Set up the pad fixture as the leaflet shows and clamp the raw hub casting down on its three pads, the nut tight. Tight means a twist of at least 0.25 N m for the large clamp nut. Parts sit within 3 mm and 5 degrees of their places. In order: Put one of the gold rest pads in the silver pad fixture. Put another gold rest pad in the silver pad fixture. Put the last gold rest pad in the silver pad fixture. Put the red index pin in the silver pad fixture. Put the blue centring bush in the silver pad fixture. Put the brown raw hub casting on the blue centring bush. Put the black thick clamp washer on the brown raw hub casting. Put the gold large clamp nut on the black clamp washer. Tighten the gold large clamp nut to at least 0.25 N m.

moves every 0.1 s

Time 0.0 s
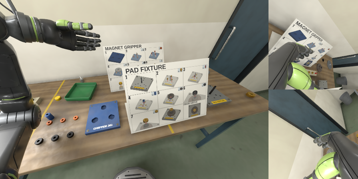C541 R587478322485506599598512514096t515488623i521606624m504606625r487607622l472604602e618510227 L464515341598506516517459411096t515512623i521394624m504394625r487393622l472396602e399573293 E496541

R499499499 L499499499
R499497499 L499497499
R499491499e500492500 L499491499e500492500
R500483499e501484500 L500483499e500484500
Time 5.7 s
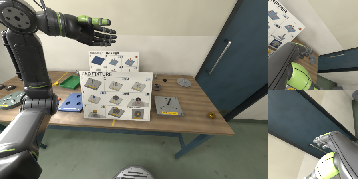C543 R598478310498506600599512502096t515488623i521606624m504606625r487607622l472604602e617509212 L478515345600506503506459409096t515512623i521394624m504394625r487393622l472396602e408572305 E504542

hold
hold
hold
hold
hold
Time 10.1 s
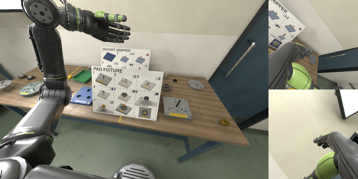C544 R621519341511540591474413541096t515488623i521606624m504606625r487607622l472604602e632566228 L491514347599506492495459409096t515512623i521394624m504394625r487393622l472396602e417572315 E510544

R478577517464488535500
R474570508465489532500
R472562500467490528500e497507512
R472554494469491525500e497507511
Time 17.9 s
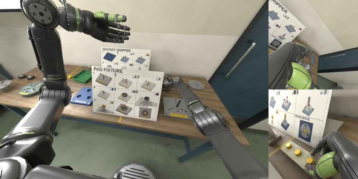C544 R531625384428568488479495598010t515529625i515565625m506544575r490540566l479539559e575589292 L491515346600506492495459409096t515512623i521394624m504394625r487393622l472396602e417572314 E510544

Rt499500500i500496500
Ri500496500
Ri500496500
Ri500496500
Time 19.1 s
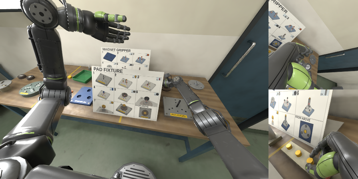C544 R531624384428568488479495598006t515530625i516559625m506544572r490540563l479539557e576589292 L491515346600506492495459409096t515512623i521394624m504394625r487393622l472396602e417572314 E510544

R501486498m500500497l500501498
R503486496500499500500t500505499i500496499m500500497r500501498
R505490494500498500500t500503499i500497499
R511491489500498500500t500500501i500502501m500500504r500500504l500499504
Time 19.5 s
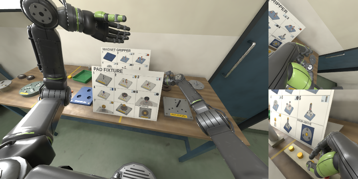C544 R532619384428568487478495597000t515535623i516554624m506544568r490541560l478540555e578588291 L491515346600506492495459409096t515512623i521394624m504394625r487393622l472396602e417572314 E510544

R518491483500497500500t500502501i500500502m500500506r500500506l500499505
R527491476500497500500e530505484
R532491470500496501500t500505500i500496500
R525493477t500505500i501495499m500500501
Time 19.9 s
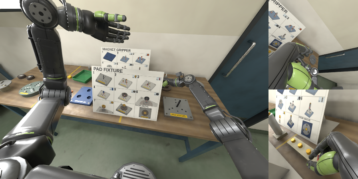C544 R544615373429568484473495596000t515538624i516554626m506544574r490540566l478539560e591591284 L491514346599506492495459409096t515512623i521394624m504394625r487393622l472396602e417572314 E510544

R510497490t500505500
Rt500501499
Rt500506498i501493498m500500499r500500499l501500499
Rt500505498i500494498m500500497r500500497l501500497
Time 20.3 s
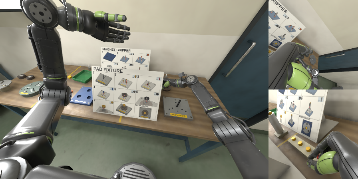C544 R545615372429568483472495596000t515540624i517551626m506544574r490541566l479539559e593591282 L491515346600506492495459409096t515512623i521394624m504394625r487393622l472396602e417572314 E510544

hold
Rm500500497r500500497
R499499500501501499500t500503499i500497499
R495498504501502497500t500495500i499505501m500500501r500500501l500500501
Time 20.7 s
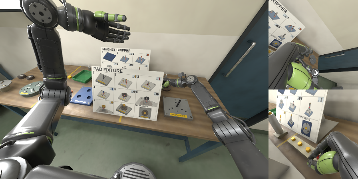C544 R545615372429568484473495596000t515540624i517551625m506544570r490540563l479539557e592591282 L491514346599506492495459409096t515512623i521394624m504394625r487393622l472396602e417572315 E510544

R490499510501504495500t500487500i499515500m500500503r500500502l500500502
R485499517502505493500t500485500i498519500m500500504
R483500519502505492500t500489500i499513499r500500502l500500502
R484500518502505493500
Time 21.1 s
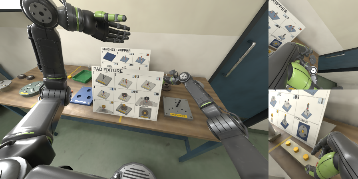C544 R539616381436576490479495598016t515526624i515569625m507544574r490540565l479539559e588588286 L491514346600506492495459409096t515512623i521394624m504394625r487393622l472396602e417572314 E510544

R486501515502504494500
R489502509502503496500
R494502504501502497500
R498501501
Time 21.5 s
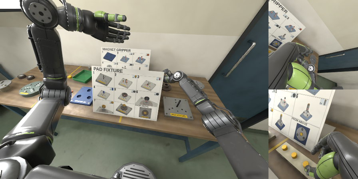C544 R535617385440580493483495598017t515525624i515569625m507544575r490540566l479539559e583586290 L491514346600506492495459409096t515512623i521394624m504394625r487393622l472396602e417572314 E510544

hold
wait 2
R496506497
R492513497
R491514497
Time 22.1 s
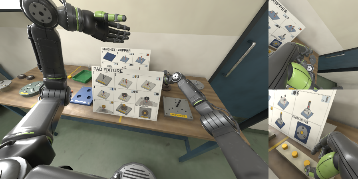C544 R533621385440580493483495598017t515525624i515569625m507544575r490540566l479539559e582588290 L491514346599506492495459409096t515512623i521394624m504394625r487393622l472396602e417572314 E510544

R493511498
R496508498
R499505498
hold
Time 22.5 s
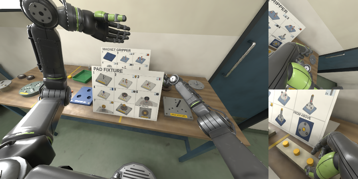C544 R531625385440580493483495598017t515525624i515569625m507544575r490540566l479539559e580589290 L491514346600506492495459409096t515512623i521394624m504394625r487393622l472396602e417572314 E510544

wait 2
Rt499504500i500496500
hold
Rt499504500
Rt499504500i500496500
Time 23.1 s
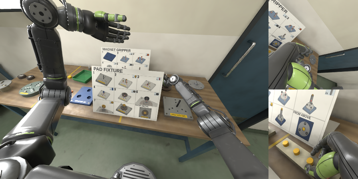C544 R531625385440580493483495598012t516528624i515566625m507544574r490540566l479539559e580589290 L491514346600506492495459409096t515512623i521394624m504394625r487393622l472396602e417572315 E510544

Rt499504500i500496500
Rt499499500i500496500
Ri500496500
Ri500496501
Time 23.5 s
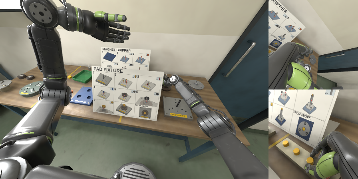C544 R531625385440580493483495598009t517529624i515561625m507544574r490540566l479539559e580589290 L491514346600506492495459409096t515512623i521394624m504394625r487393622l472396602e417572315 E510544

Ri500496500
Ri501494500
Rt499501500i501497499
Rt499506499i501493498m500500499r500500499l500500499
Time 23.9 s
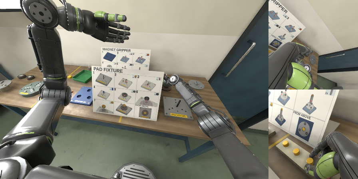C544 R531625385440580494483495598008t516528624i516558626m506544574r490540566l479539559e580589290 L491514346600506492495459409096t515512623i521394624m504394625r487393622l472396602e417572314 E510544

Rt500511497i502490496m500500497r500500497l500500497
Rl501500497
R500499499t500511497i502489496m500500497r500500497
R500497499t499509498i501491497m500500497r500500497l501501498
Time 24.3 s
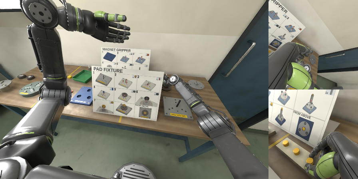C544 R531625385440580493483495598006t517529624i517557626m507544571r490540563l479539557e580589290 L491514346599506492495459409096t515512623i521394624m504394625r487393622l472396602e417572315 E510544

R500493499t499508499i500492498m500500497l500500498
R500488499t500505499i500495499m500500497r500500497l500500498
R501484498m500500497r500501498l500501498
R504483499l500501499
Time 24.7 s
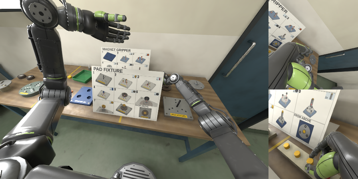C544 R531622385440580493483495598007t515529624i516557626m507544568r490540560l479540554e581588290 L491515346600506492495459409096t515512623i521394624m504394625r487393622l472396602e417572314 E510544

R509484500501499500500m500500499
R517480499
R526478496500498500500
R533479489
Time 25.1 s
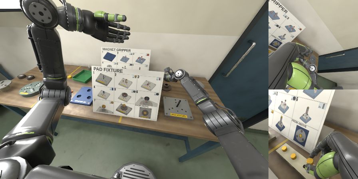C544 R538613384440580493481495598007t516529624i516557626m507544567r491541559l479541554e585585290 L491514346600506492495459409096t515512623i521394624m504394625r487393622l472396602e417572314 E510544

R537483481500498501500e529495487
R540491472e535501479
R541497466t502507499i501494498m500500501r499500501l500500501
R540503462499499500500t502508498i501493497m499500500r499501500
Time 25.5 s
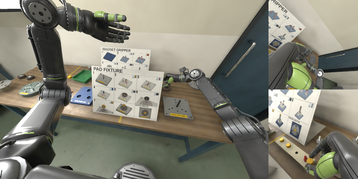C544 R553609375440580492480494598007t516529624i516557626m507544567r490541559l479541554e600586280 L491514346599506492495459409096t515512623i521394624m504394625r487393622l472396602e417572314 E510544

R538507461499498500500t502509498i501492497m500500499r500501499l500500499
R534511463t501510497i501491497m500500497r500501498
R531513466500498500500t501511497i502490497r500501498l500501498
R525512471500498500500m500500497r500501498l500501498
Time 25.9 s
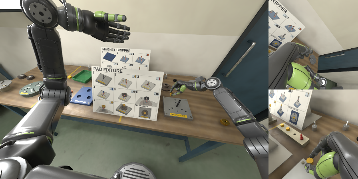C544 R568613360440580491478495597006t517529624i516557626m506544565r490542558l478541553e612590265 L491514346599506492495459409096t515512623i521394624m504394625r487393622l472396602e417572315 E510544

R520510476500498501500t501509498i502491497r500501498
R514508482500498501500t501508498i501492497
R509506488499498500500t500505499i500495498m500500501r499500500l501500500
R504502494m500500502r500499502l501499502
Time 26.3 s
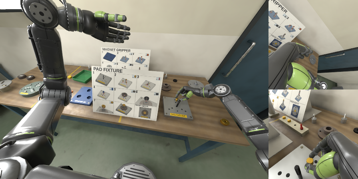C544 R577618350440579489475494597007t517529624i516558626m507544564r490543556l478542551e616591257 L491514346599506492495459409096t515512623i521394624m504394625r487393622l472396602e417572315 E510544

R501500498m500500503r500499503
Rt501505499l500499502
hold
hold
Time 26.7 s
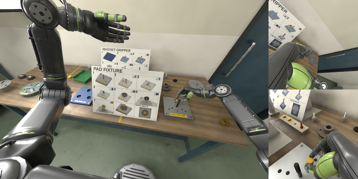C544 R577618349440579489475495597007t517529624i516558626m507544566r490542559l478540554e616591257 L491514346599506492495459409096t515512623i521394624m504394625r487393622l472396602e417572315 E510544

hold
Rm500499501r500500501l501500501
R498499500
hold
